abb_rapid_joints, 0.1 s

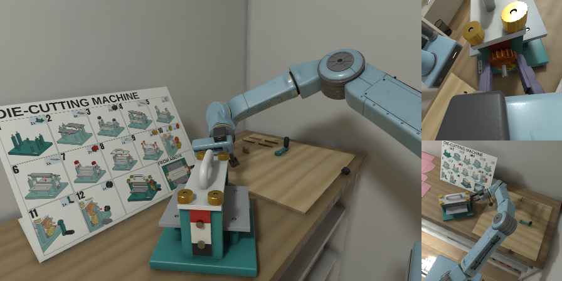R joints 27 59 51 79 -16 104 -140, 561 131 96, -57 71 -42, 81 56 -15, 37. Torso joints 453. Base. Camera 228 539 336, 64 -70 -32, -75 -66 -3
MoveAbsJ [26.8,58.9,50.6,78.9,-15.6,104.2,-140.0], vmax, fine, tool0;
g_MoveTo 37.1;
Set_torso [452.5];
Set_base [0.0,0.0,0.0];

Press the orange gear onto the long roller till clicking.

MoveAbsJ [26.6,58.6,50.6,79.6,-14.9,103.3,-139.6], vmax, fine, tool0;
g_MoveTo 29.4;
